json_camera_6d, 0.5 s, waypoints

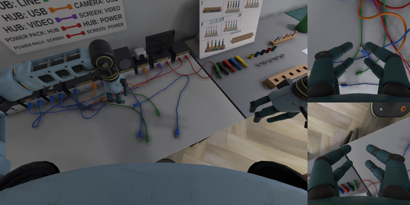R 366 41 412, 0 50 87, -100 0 0, 27, tips 18 -22 131, 19 22 131, -19 21 131, -19 -21 131. L -150 -25 545, 0 50 86, 17 -85 50, 22, tips 19 20 131, 19 -19 131, -19 -19 131, -19 19 131. Base. Head 0 60. Camera 570, 0 -50 -87
{"right": {"position": [0.366, 0.041, 0.412], "rotation": [-0.003, 0.868, -0.497, -1.000, -0.001, 0.004], "gripper": 0.027, "thumb": [0.018, -0.022, 0.131], "index": [0.019, 0.022, 0.131], "middle": [-0.019, 0.021, 0.131], "ring": [-0.019, -0.021, 0.131]}, "left": {"position": [-0.150, -0.025, 0.545], "rotation": [-0.985, -0.149, 0.087, 0.172, -0.851, 0.497], "gripper": 0.022, "thumb": [0.019, 0.020, 0.131], "index": [0.019, -0.019, 0.131], "middle": [-0.019, -0.019, 0.131], "ring": [-0.019, 0.019, 0.131]}, "base": [0.000, 0.000, 0.000], "head": [-0.001, 1.049]}

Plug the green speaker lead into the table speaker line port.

{"right": {"position": [0.367, 0.041, 0.413], "rotation": [-0.003, 0.868, -0.497, -1.000, -0.002, 0.003], "gripper": 0.027, "thumb": [0.018, -0.022, 0.131], "index": [0.019, 0.022, 0.131], "middle": [-0.019, 0.021, 0.131], "ring": [-0.019, -0.021, 0.131]}, "left": {"position": [-0.022, -0.014, 0.564], "rotation": [-0.504, -0.745, 0.437, 0.864, -0.436, 0.254], "gripper": 0.023, "thumb": [0.019, 0.020, 0.131], "index": [0.019, -0.019, 0.131], "middle": [-0.019, -0.019, 0.131], "ring": [-0.019, 0.019, 0.131]}, "base": [0.000, 0.000, 0.000], "head": [-0.001, 1.047]}
